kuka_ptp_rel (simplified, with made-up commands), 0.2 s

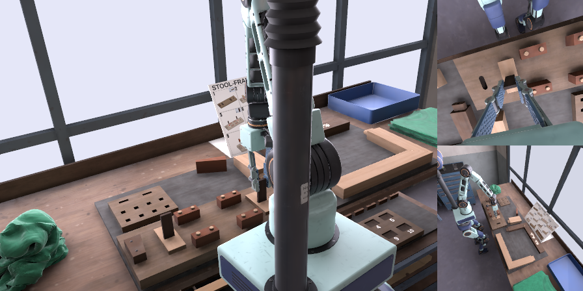R joints 8 18 -20 132 12 31 -31, 342 -152 120, 0 0 -100, 10 99 0, 29. Torso joints 376. Base. Camera -449 490 731, 76 -49 -43, -56 -82 -7

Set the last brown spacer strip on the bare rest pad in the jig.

PTP_REL {A1 0.07, A2 -0.11, A3 0.04, A4 0.09, A5 0.05, A6 -0.14, A7 -0.11}
GRIP(39.0)
